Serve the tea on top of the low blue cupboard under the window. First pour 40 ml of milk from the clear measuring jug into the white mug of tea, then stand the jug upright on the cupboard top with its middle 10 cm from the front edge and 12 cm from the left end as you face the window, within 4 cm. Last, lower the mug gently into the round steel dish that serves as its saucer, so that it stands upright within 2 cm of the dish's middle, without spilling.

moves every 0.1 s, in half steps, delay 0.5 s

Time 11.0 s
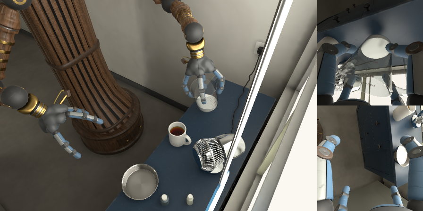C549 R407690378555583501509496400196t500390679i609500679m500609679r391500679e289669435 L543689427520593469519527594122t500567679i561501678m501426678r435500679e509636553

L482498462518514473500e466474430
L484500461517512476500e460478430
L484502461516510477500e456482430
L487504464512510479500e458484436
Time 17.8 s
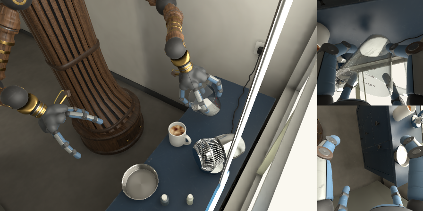C549 R407690378555583501509496400196t500390679i609500679m500609679r391500679e289669435 L542687416543589483500519598121t500567679i560502679m500427678r435501679e502628531

L551506578480474514500e505536571
L555510582480474514500e501536572
L557516581479476512500e496538571
L556522580481478511500e491538564
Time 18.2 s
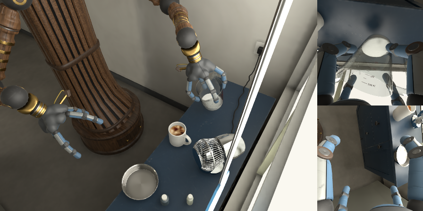C549 R407690378555583501509496400196t500390679i609500679m500609679r391500679e289669435 L550687428537590477478532592121t500567679i560502679m500427678r434502679e507634545

L548534572487482511500e487534553
L540542561490486507500e487530537
L525542539
L513536523498498501500
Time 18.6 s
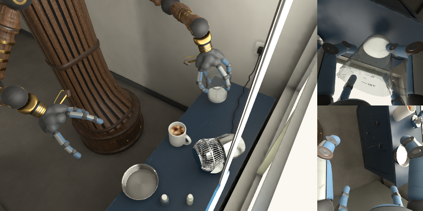C549 R407690378555583501509496400196t500390679i609500679m500609679r391500679e289669435 L562689444532590470457542580121t500567679i560502679m500427678r434502679e509643562

L505526511
L500516504
L499506503
L499500503
